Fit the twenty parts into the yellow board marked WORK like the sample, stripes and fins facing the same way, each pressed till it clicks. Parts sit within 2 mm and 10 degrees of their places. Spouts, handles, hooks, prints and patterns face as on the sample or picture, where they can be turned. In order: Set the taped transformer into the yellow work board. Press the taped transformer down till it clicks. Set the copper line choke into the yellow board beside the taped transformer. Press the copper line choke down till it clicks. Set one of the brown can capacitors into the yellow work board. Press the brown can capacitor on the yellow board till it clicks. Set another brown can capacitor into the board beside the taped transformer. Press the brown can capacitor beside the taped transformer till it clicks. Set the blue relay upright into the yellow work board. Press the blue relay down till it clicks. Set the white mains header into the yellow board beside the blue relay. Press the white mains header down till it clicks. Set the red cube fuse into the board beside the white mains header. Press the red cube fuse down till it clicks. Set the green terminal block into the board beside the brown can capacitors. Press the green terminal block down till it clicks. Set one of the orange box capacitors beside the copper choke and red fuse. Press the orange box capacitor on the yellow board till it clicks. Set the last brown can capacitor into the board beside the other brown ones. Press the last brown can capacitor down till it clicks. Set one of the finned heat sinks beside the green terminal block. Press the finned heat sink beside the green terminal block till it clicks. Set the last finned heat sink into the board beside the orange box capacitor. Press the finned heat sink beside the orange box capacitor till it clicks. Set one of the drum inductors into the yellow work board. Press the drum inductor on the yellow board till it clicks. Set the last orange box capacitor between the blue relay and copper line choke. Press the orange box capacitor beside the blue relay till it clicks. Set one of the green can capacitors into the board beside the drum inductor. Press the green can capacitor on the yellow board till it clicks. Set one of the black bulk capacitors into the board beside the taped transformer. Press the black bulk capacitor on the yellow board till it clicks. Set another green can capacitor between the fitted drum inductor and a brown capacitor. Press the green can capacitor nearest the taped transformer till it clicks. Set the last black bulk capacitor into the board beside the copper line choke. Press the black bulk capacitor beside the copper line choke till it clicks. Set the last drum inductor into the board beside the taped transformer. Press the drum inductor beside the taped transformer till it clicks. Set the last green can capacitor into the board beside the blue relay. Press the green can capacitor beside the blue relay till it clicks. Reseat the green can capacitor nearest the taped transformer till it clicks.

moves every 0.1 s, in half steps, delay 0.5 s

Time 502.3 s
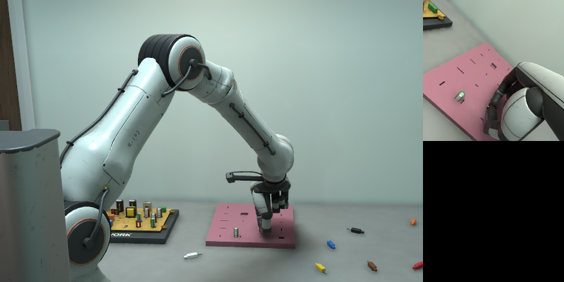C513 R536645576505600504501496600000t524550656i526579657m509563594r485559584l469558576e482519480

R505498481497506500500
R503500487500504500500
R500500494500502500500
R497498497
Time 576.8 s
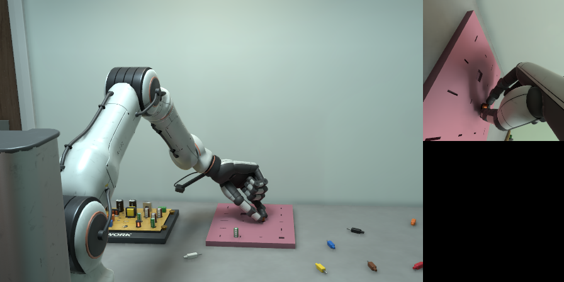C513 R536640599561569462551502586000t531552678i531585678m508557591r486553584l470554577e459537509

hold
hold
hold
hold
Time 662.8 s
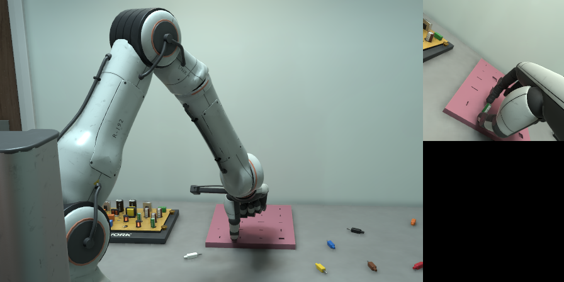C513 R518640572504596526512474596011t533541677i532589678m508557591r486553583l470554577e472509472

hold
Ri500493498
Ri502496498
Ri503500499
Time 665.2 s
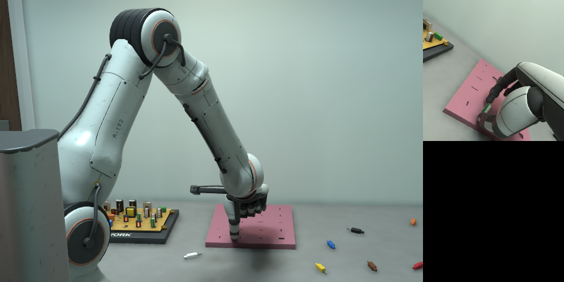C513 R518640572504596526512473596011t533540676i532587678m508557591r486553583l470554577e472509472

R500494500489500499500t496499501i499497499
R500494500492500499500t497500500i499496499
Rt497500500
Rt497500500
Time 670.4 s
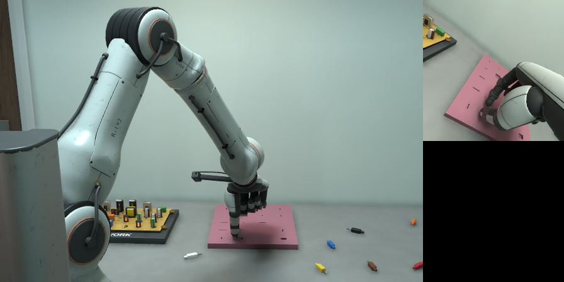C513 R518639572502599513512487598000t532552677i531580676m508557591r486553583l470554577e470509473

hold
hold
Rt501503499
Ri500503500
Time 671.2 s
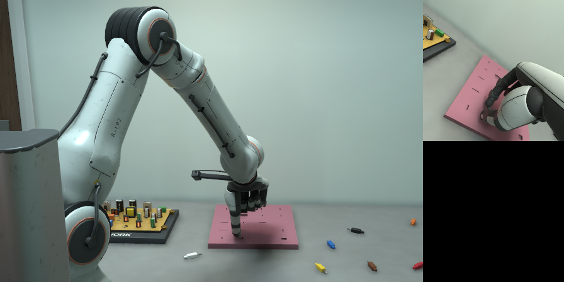C513 R518638572502599513512487598000t529550678i531578675m508557591r486553583l470554577e470509473

Rt499500500i500503500
Ri500503500
Rt499500501
Ri500503500
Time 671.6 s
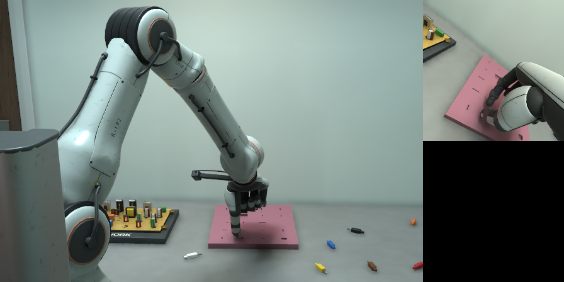C513 R518638572502599513512487598000t530551677i531581675m508557591r486553583l470554577e470509473

hold
Ri500503500
hold
Ri500503500
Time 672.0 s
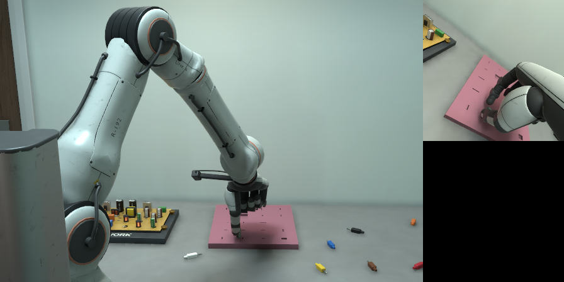C513 R518638572502599513512487598000t530551677i531585675m508557591r486553583l470554577e470509473

Rt499500500
Ri500503500
hold
Ri500503500
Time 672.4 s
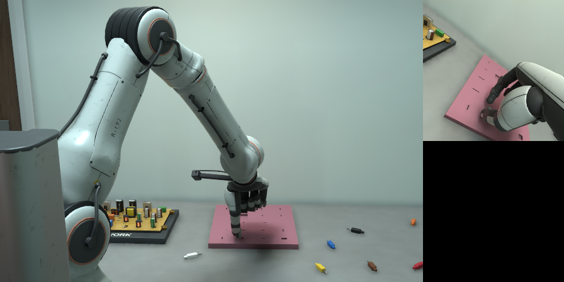C513 R518638572502599513512487598000t530551677i531588675m508557591r486553583l470554577e470509473

Ri500503500
Ri500503500
Ri500503500
hold
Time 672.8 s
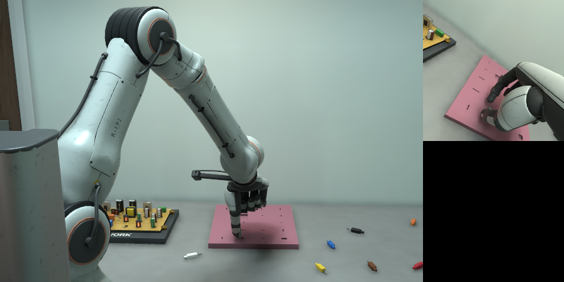C513 R518638572502599513512487598002t529551677i531591675m508557591r486553583l470554577e470509473

hold
hold
hold
hold
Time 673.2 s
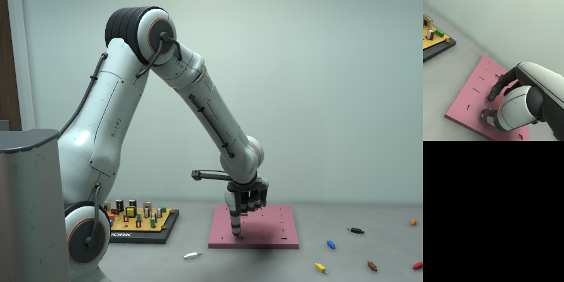C513 R518638572502599513512487598004t529551677i531594675m508557591r486553583l470554577e470509473

hold
hold
hold
hold
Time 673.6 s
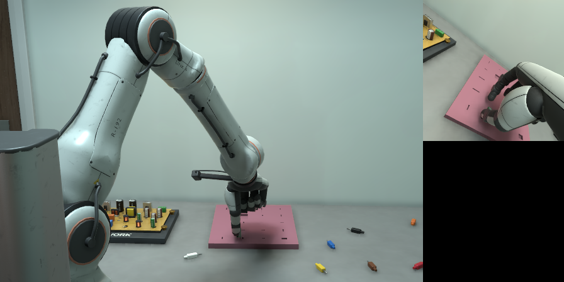C513 R518638572502599513512487598004t529551677i531596675m508557591r486553583l470554577e470509473

hold
hold
hold
Ri500500501
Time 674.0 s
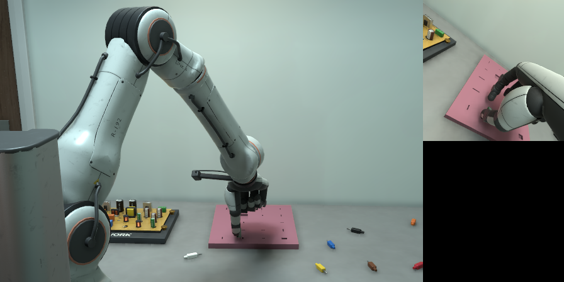C513 R518639572502599513512487598004t529551677i531596675m508557591r486553583l470554577e470509473

Ri500499501
Ri500498501
R500500497i499500501
R503504495496498501500
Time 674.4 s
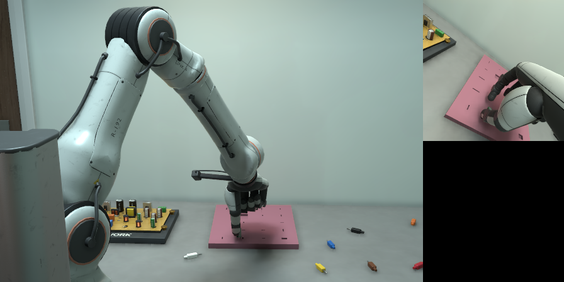C513 R518639572502599513512487598004t529551677i531596675m508557591r486553583l470554577e470509473

R505508491491498502500
R505508491490498501500
R505506493492498499500
R505504493492500499500i500499501
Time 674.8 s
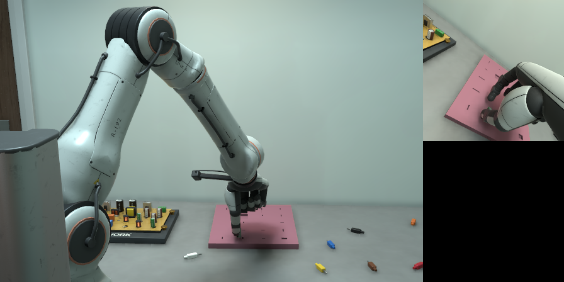C513 R518639572502599513512487598004t529551677i531595677m508557591r486553583l470554577e470509473

R502506493493500501500
R502506496
R500504497
R499506498t501500500
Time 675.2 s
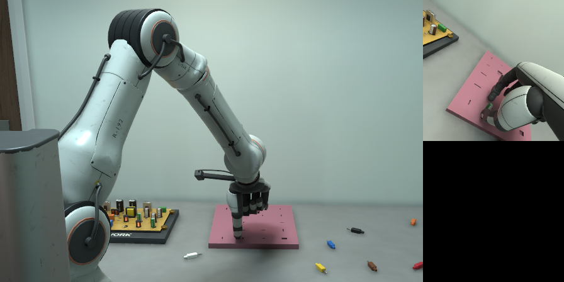C513 R519641570501600506511494599004t529551677i530596677m508557591r486553583l470554577e471510474

R499508498
R499510498
R499514498t500501499
R499516498t502501499
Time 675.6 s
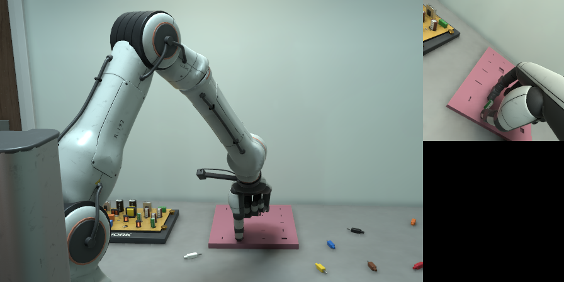C513 R520642569501600503511497599003t529551677i530595678m508557591r486553583l470554577e472510475

R497518500t502502499
Rt502503499
Rt502504499
Rt502504500
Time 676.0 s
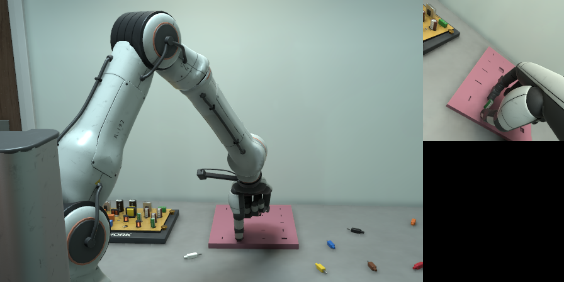C513 R520642569501600503511497599003t530551677i530595678m508557591r486553583l470554577e472511475

Rt502505500i500501500
R496516498502500499500t501503501
R496516498509498498500t501500502i500503500
R496518495514500498500t500495502i499503500
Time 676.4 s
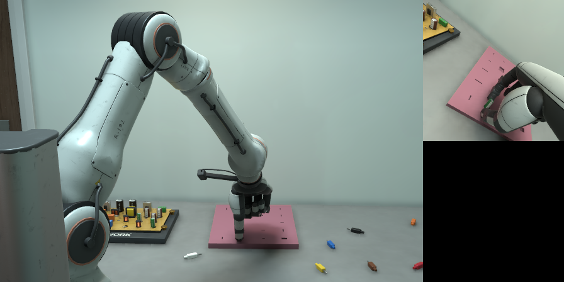C513 R520642569501600503510497599002t531552676i530595678m508557591r486553583l470554577e472511475

R496520495517500499500t500491502i499500500
R496520495516500497500t500486502i500499500
R497522497516500497500t500483502i501498500
R499522496513500497500t500482502
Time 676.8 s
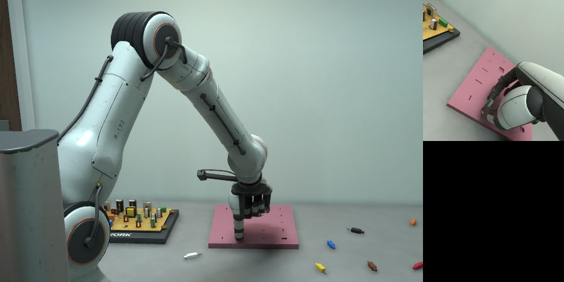C513 R520642569501600505510495599000t531556676i530596678m508557591r486553583l470554577e472510474

Rt500483502i500499500
Rt500485503
Rt500486504
hold
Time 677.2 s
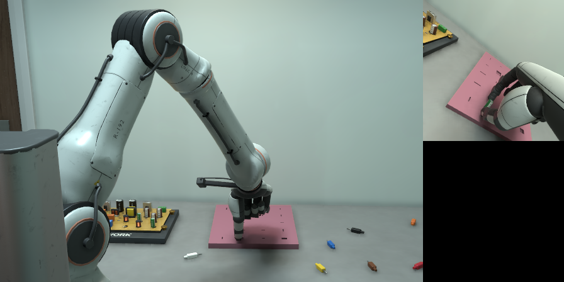C513 R520642569501599517510483598003t531552676i530596678m508557591r486553583l470554577e473510473

hold
hold
hold
hold
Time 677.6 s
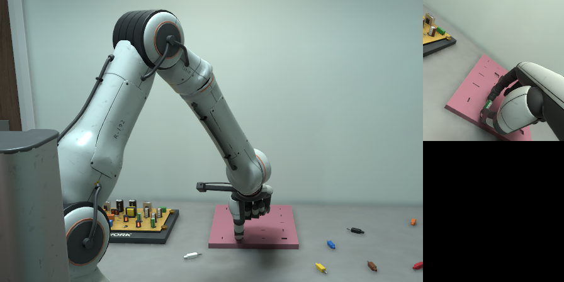C513 R520642569502598520510480598004t532551675i530595678m508557591r486553583l470554577e474510473

hold
hold
Ri500494500
hold
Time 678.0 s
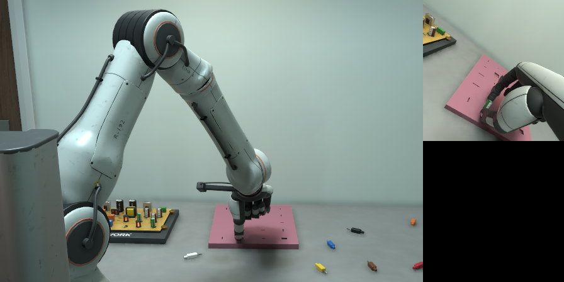C513 R520642569502598519510480598003t532551676i530595678m508557591r486553583l470554577e474510472

Ri500494500
Ri500494500
Ri501494500
Ri501493500
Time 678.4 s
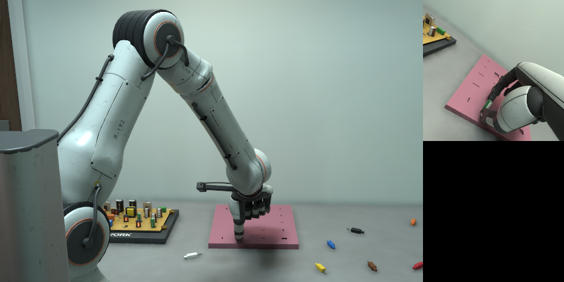C513 R520642569502598520510480598003t532551676i530594678m508557591r486553583l470554577e474510472

Ri500491498
Ri499488497
Ri498490497
Ri498492497
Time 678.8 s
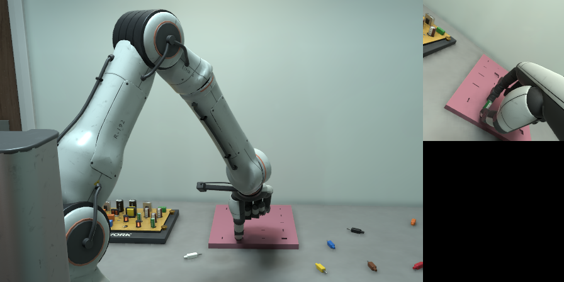C513 R520642570502598520510480598001t532551676i530590679m508557591r486553583l470554577e474510472

Ri498495498
Ri499497498
R495524494502500499500
Ri501498499
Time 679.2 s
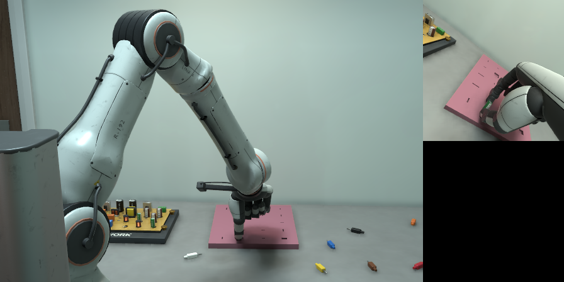C513 R520641570502598519510480598000t532550676i530587679m508557591r486553583l470554577e474510473

Ri502496498
Ri502494498
Ri502493498
Ri501491498
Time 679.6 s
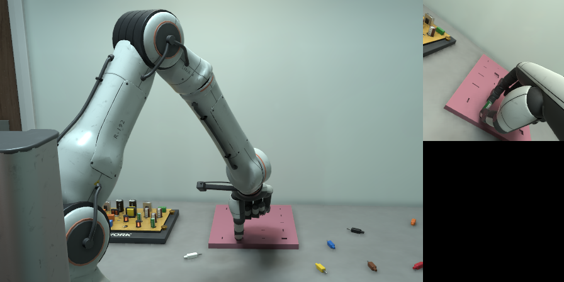C513 R520642570502598519510480598000t532551676i529587678m508557591r486553583l470554577e474510472

Ri499491499
Ri497492499
hold
Ri497492498
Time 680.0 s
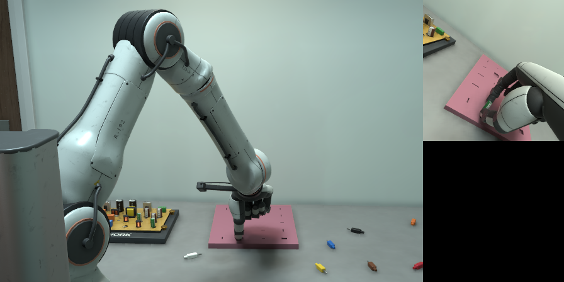C513 R520641570502598520511480597000t532551676i532587678m508557591r486553583l470554577e474510472

Ri498494498
Ri499497498
Ri501500499
Ri503501499
Ri503499499
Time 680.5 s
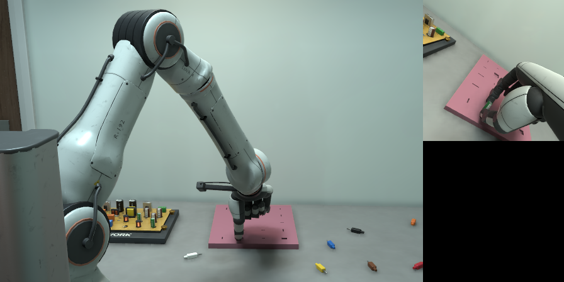C513 R520641570502598520511480597000t532550676i529586679m508557591r486553583l470554577e474510472

Ri503497499
Ri501495499
Ri500493499
Ri497492499
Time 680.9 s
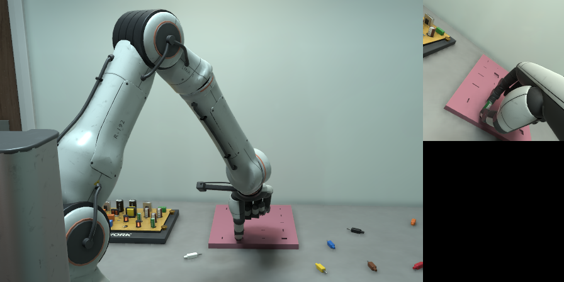C513 R520642570502598520511480597000t532551676i529588678m508557591r486553583l470554577e474510472

Ri497492499
Ri497491498
Ri497491497
Ri498494498
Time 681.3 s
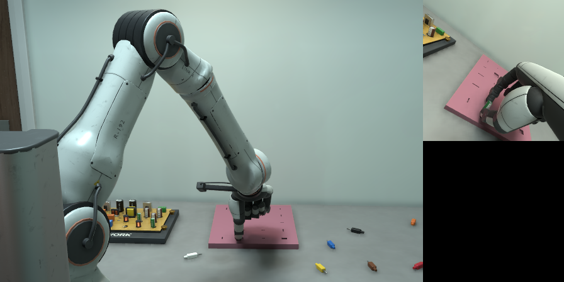C513 R520641570502598520511480597000t532551676i532588678m508557591r486553583l470554577e474510472

Ri500497499
Ri503500499
Ri503502500
Ri503503500
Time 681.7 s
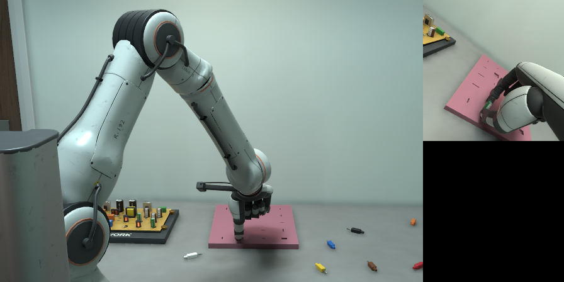C513 R520641570502598520511480597000t532550676i529586679m508557591r486553583l470554577e474510472

Ri503500499
Ri502498499
Ri500495498
Ri497493499
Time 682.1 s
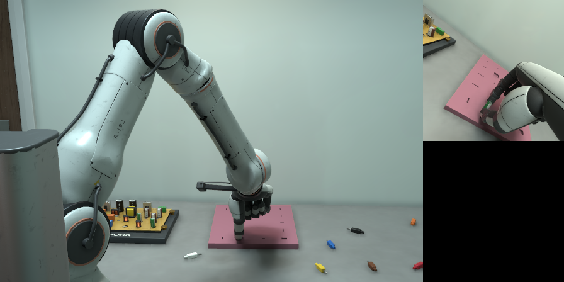C513 R520642570502598520511480597000t532551676i529587678m508557591r486553583l470554577e474510472

R495524497500494497500i497493499
R495524497500492497500i497494500
R496524495499494498500i497493499
hold
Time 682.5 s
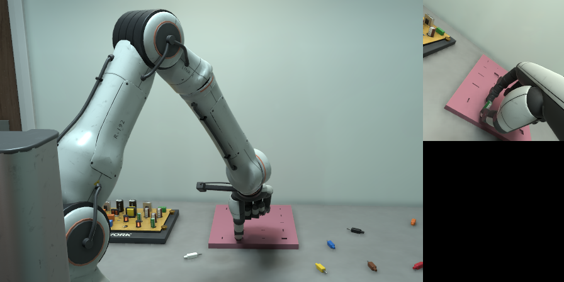C513 R520642569502598520511480597001t532551676i533589678m508557591r486553583l470554577e474510472

Ri499493498
Ri501496498
Ri503499499
Ri502490498
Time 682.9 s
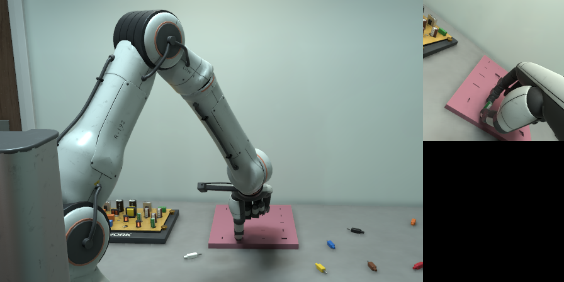C513 R520641570501598520507480598000t532551676i529587679m508557591r486553583l470554577e474510473

Ri502493500
Ri502494500
Ri501492499
Ri499489498
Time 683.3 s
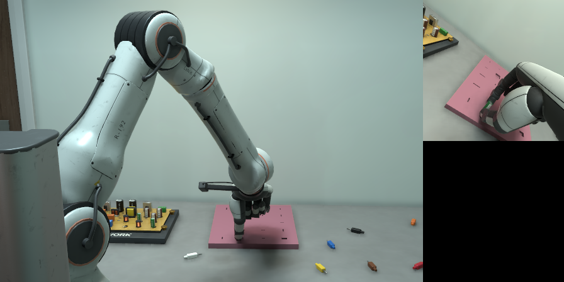C513 R520642570501598519507481598000t532551676i528586678m508557591r486553583l470554577e474510473

Ri498490497
hold
hold
hold
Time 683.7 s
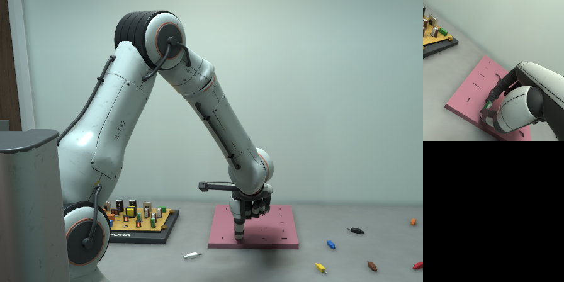C513 R520641570501598519507481598000t532550676i532585680m508557591r486553583l470554577e474510473

hold
hold
hold
hold
